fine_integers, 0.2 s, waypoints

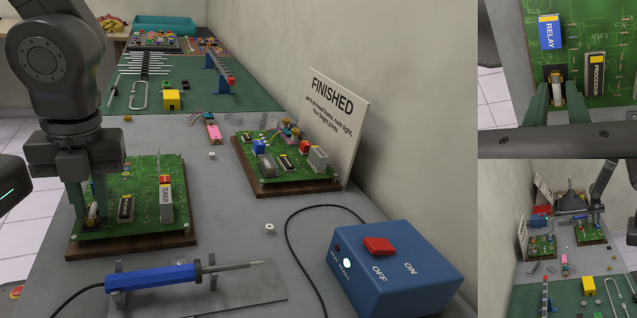R 374 0 53, 0 0 -100, 94 34 0, 20. Base. Camera 613 -329 361, -7 86 -51, 99 12 7
37393,-41,5262,18060,25687,7,1978,0,0,0

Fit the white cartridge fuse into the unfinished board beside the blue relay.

37390,-44,5355,18084,25669,25,2494,6,-22,-1
